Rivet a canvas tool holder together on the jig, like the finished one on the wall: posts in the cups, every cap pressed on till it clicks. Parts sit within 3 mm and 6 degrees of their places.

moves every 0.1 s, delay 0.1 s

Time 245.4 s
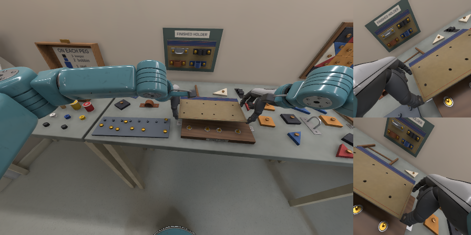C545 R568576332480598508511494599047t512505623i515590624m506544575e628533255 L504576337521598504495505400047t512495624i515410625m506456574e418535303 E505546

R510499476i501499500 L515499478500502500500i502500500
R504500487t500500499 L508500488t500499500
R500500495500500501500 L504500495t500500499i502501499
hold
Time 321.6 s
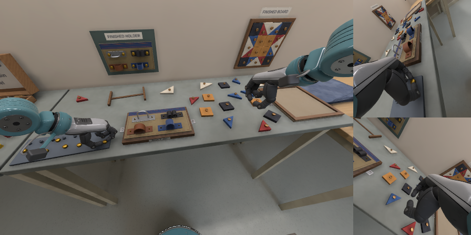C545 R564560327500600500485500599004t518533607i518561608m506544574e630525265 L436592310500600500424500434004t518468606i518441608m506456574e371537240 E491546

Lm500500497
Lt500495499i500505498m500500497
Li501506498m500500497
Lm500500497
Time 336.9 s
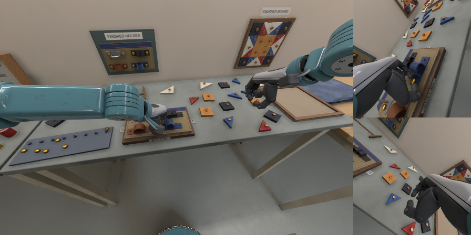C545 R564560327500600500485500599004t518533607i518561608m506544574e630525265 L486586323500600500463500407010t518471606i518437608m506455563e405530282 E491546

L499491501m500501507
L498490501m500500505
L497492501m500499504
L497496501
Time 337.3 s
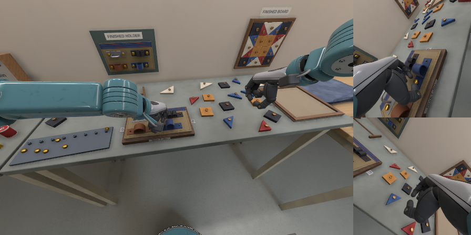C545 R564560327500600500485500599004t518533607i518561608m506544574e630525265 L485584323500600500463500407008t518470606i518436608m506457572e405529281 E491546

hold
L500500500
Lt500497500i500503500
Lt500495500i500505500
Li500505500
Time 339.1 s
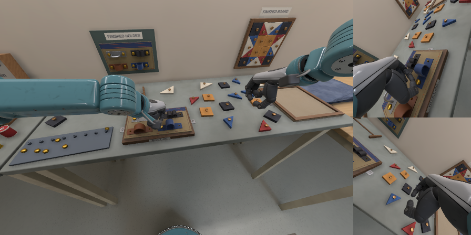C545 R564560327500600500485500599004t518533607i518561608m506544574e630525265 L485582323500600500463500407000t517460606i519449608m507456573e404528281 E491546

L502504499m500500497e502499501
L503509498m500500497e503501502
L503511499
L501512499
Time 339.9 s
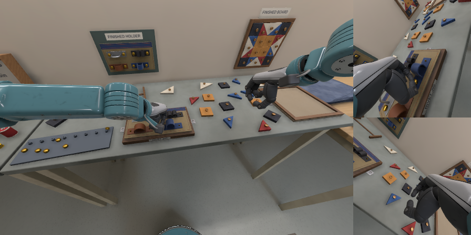C545 R564560327500600500485500599004t518533607i518561608m506544574e630525266 L486585324501600502463502407000t517460604i520450605m507456568e405530282 E491546

hold
Lm500500497
L499515499
L499506499m500499498
L497496498i504520486
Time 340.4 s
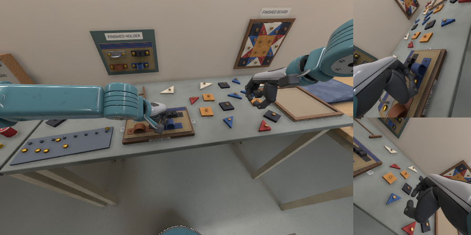C545 R564560327500600500485500599004t518533607i518561608m506544574e630525266 L486585324501600502463502407000t517460604i520450605m507456564e405530282 E491546

L489486497t503485491i503513491m500500502
L478478495500501500500t502500498i500497498m500503504
L464483492500502500500t501511501i498486501m500502507e469491476
L453494491500503500500t501513501i498485501m499500508e461495467
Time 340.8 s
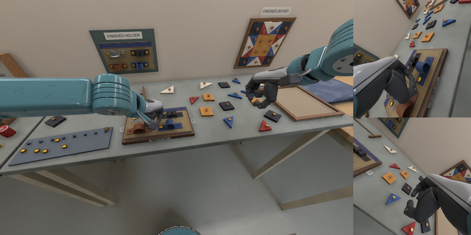C545 R564560327500600500485500599004t518533607i518561608m506544574e630525265 L481580322500600500463500407000t517459605i520449606m507456566e401527279 E491546

L447500490500503500500t500511502
L447500489499503500500
L447500488499503500500m500500502
L447500489500503500500
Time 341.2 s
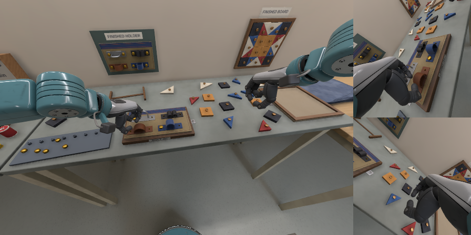C545 R564560327499600500485500599004t518533607i518561608m506544574e630525265 L460579317500600500459500409010t518471606i518435607m506457573e384527263 E491546

L447501489500503501500
L447500489500503501500
L447500489499503500500
L447500489499503500500
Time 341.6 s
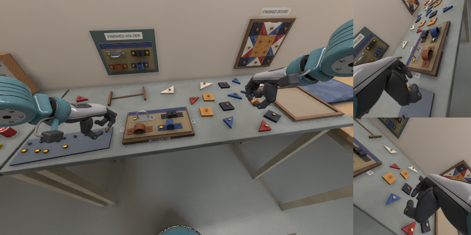C545 R564560327499600500485500599004t518533607i518561608m506544574e630525265 L437579313500600501455501411011t518472606i518434608m506457574e372531242 E491546

L447501489500504501500
L447501490500504501500
L449505490500503500500
L455510491500503500500
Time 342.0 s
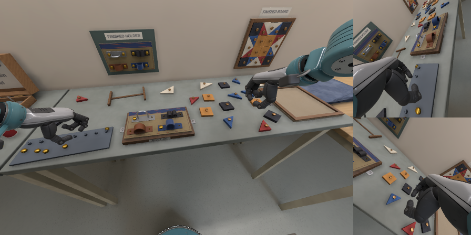C545 R564560327499600500485500599004t518533607i518561608m506544574e630525265 L415579308500600500451500413011t518472606i518434608m506457574e368535224 E491546

L471516494
L487518498
L496513499
hold
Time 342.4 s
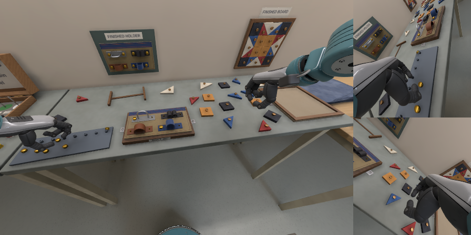C545 R564560327500600500485500599004t518533607i518561608m506544574e630525265 L402584305501600501448501414011t518472606i518434608m506457574e367537217 E491546

hold
hold
L501500501
hold
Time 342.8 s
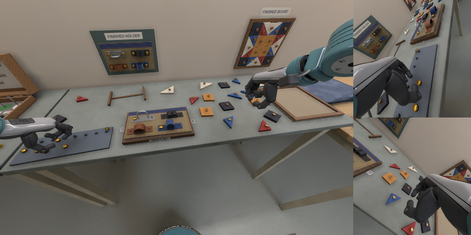C545 R564560327500600500485500599004t518533607i518561608m506544574e630525265 L401586305500600500448501414011t518472606i518434608m506457574e367537216 E491546

hold
hold
L502507500
L504513500
L504515500
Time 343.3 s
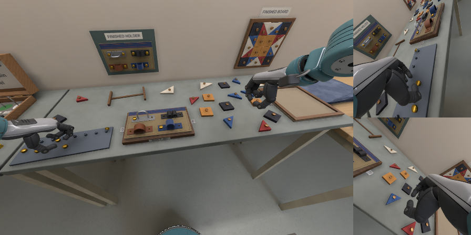C545 R564560327500600500485500599004t518533607i518561608m506544574e630525265 L402588305500600500448500414011t518472606i518434608m506457574e367537217 E491546

L501513499
L500508499
hold
hold
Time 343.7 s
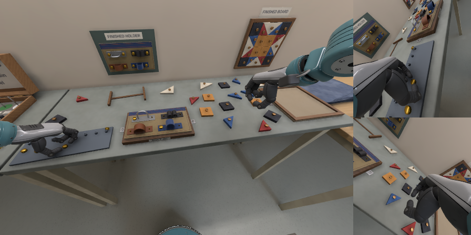C545 R564560327500600500485500599004t518533607i518561608m506544574e630525265 L403592305500600500448500414011t518472606i518434608m506457574e367538217 E491546

Lt500497500i500503500
Lt500495500i501505500
hold
Li501505500
Li500505500
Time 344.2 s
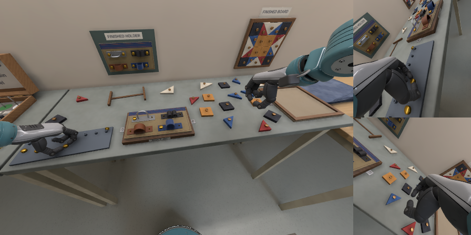C545 R564560327500600500485500599004t518533607i518561608m506544574e630525265 L403592305500600500448500414004t518467607i519439608m506457574e367538217 E491546

Li500502500
Lt500501499i500501499m500500499
Lt500498498i500502498m500500497
Lt500496497i500504497
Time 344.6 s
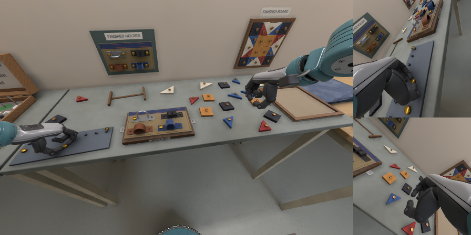C545 R564560327500600500485500599004t518533607i518561608m506544574e630525265 L403592305500600500448500414004t518468606i518441608m506457574e367538217 E491546

Lm500500497
Lt501495498i501505498m500500497
Lt501497499i501505499m500500497
Lt500499500i500503500m500500497
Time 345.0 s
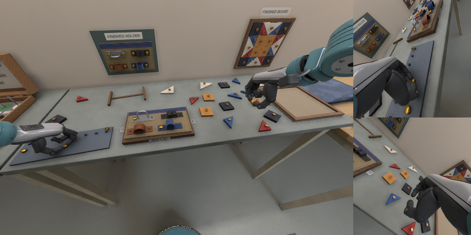C545 R564560327500600500485500599004t518533607i518561608m506544574e630525265 L403592305500600500448500414002t518466606i518441607m506457570e367538217 E491546

L500499501m500500497
L500491501i500502499m500499498
L501480501
L508467503
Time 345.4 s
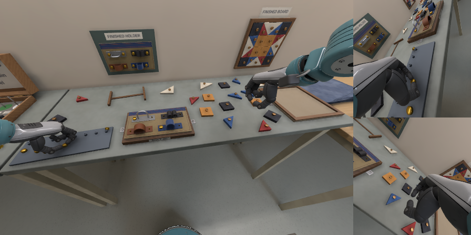C545 R564560327500600500485500599004t518533607i518561608m506544574e630525265 L403589305500600500448500414003t518467606i518441608m506456567e367537217 E491546

L516460507
L528465512e501488524
L538475516499499500500e504485533
L544486520500498500500
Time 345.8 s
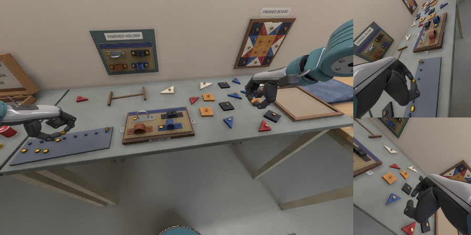C545 R564560327500600500485500599004t518533607i518561608m506544574e630525265 L412575309500600500448500414003t518467606i518441608m506456566e367534222 E491546

L547496521
L548500521500499500500
L548500520500499500500
L548500521501498500500e519490543
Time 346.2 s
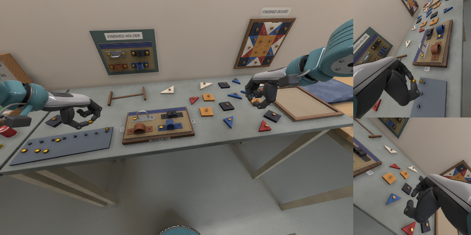C545 R564560327500600500485500599004t518533607i518561608m506544574e630525265 L431573318500600500450499413003t518467606i518441608m506456566e371530240 E491546

L548500521e523487542
L548500521
L548499520500499499500i501503498
L547500520500498499500t500498499
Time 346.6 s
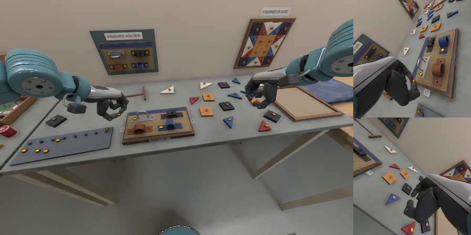C545 R564560327500600500485500599004t518533607i518561608m506544574e630525265 L452573327500600500452500412003t518467606i518441608m506456566e381525258 E491546

L547501521t500499499m500500499
L544508519501499500500i500502499e535498532
L537515516i500503499
L523519510t500498499i500504498
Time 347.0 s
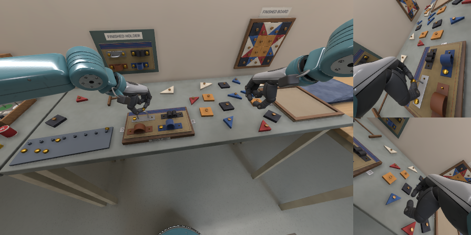C545 R564560327500600500485500599004t518533607i518561608m506544574e630525265 L471575335500600500454500411003t518466606i518441608m506456566e395524274 E491546

L509519504t500497499m500499499
L501512501t500498499m500499498
L500504500500499500500t500499500i500502499m500500499
Lt500499499m500501501
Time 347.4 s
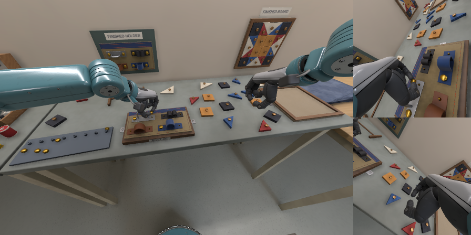C545 R564560327500600500485500599004t518533607i518561608m506544574e630525265 L475581337500600500454500411003t518467606i518442608m506455564e401527278 E491546

L500500500500500500500m500501502
hold
hold
hold
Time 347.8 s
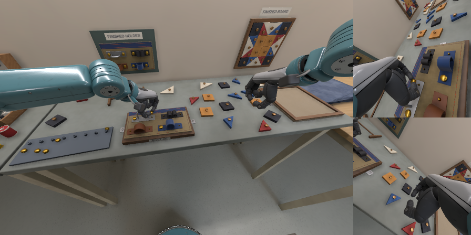C545 R564560327500600500485500599004t518533607i518561608m506544574e630525265 L475581337500600500454500411003t518466606i518441608m506456566e401527279 E491546

L499507499
L499513499
L499514499
L500510500m500500501
Lt500499500i500501500
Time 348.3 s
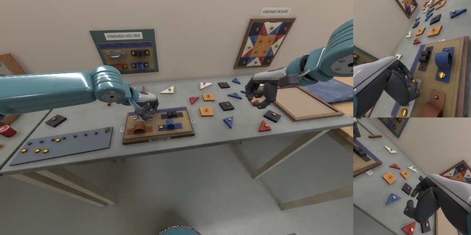C545 R564560327500600500485500599004t518533607i518561608m506544574e630525265 L475585337500600500454500411003t518466606i518441608m506456566e400529279 E491546

L500502500t500501500i500499500m500500499
Lt500502500i500498500m500500499
Lt500503500
Lt500503500i500497500
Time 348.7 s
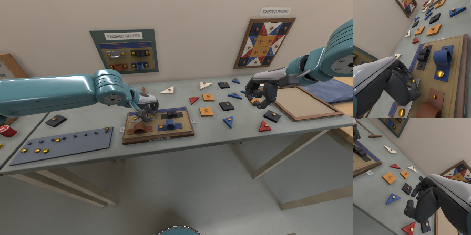C545 R564560327500600500485500599004t518533607i518561608m506544574e630525265 L475586337500600500454500411004t518467606i518440608m506456566e400530279 E491546

hold
hold
L500499500m500500501
L500494500t500499500
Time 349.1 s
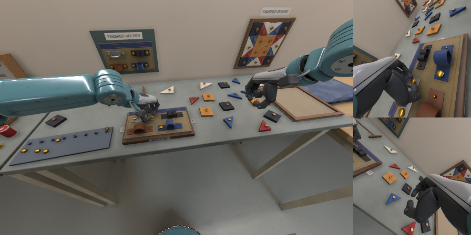C545 R564560327500600500485500599004t518533607i518561608m506544574e630525265 L475586337500600500454500411009t518470606i518437608m506456565e400530279 E491546

L500489500
L500486500i500499500m500500504
L500488500m500500505e499490498
L499493500m500500506
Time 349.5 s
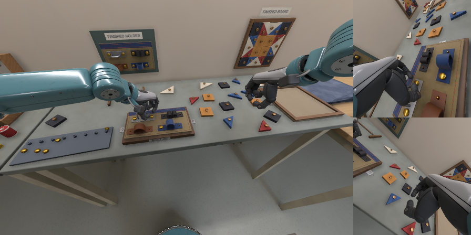C545 R564560327500600500485500599004t518533607i518561608m506544574e630525265 L475582337500600500454500411008t518469606i518437608m506456568e400528278 E491546

L500497500m500500504
Lm500500503
Lt500497500i500503500m500500502
Lt500495500i500505500
Li500505500
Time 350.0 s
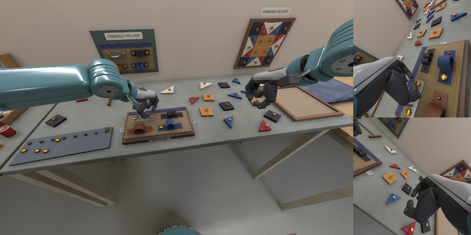C545 R564560327500600500485500599004t518533607i518561608m506544574e630525265 L475581337500600500454500411007t518469606i518437608m506456574e400526278 E491546

Li500505500
Li501505500
Lt500499500i501505500
Lt500498500i501505499
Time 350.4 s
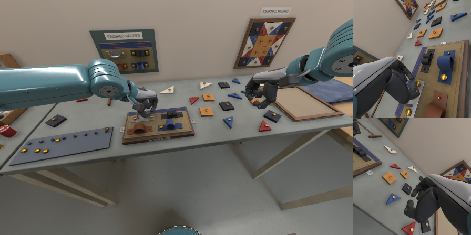C545 R564560327500600500485500599004t518533607i518561608m506544574e630525265 L475581337500600500454500411000t518464606i518443608m506456574e400526278 E491546

Lt500497500i500505499
Lt500497500i500503500
Lt500497500i500502500
Lt500496500
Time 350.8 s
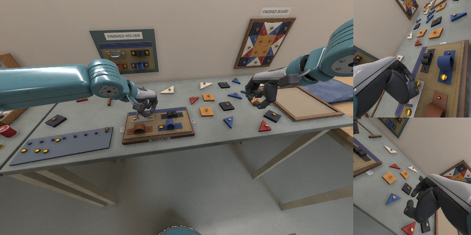C545 R564560327500600500485500599004t518533607i518561608m506544574e630525265 L475581337500600500454500411000t518462606i519448608m506456574e400526278 E491546

Lt500496500
Lt500499499i500502499
Lt500499498i500503498m500500498
Li501503498m500500497
L500501500m500500497
L500507500m500500497
L500514500m500500497
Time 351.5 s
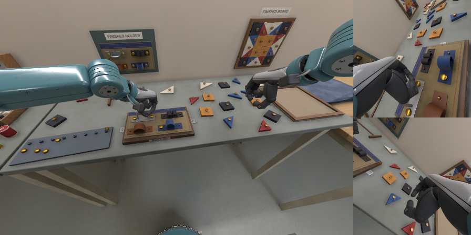C545 R564560327500600500485500599004t518533607i518561608m506544574e630525265 L475581337500600500454500411000t517461606i520449607m506456572e400526278 E491546

L500516500
L500514500
L499514499t501494498i501505498
L499517499t502485492i502513492
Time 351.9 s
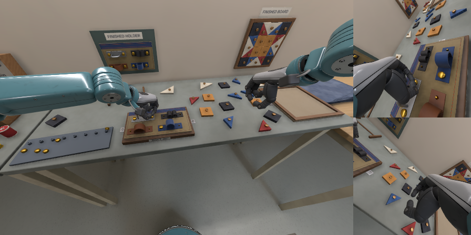C545 R564560327500600500485500599004t518533607i518561608m506544574e630525265 L475585337500600501454501411000t517461605i520449606m506456569e400529279 E491546

L499517499t504478486i504519486m500500498
Lt504477485i503520485m500500497
Li504520486
L498516499m500500497
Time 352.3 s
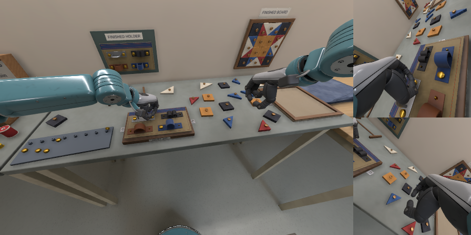C545 R564560327500600500485500599004t518533607i518561608m506544574e630525266 L475586338501600502454502411000t517460604i520450605m506456567e400530279 E491546

hold
L498515499m500499498
L498506499m500499498
L497494499
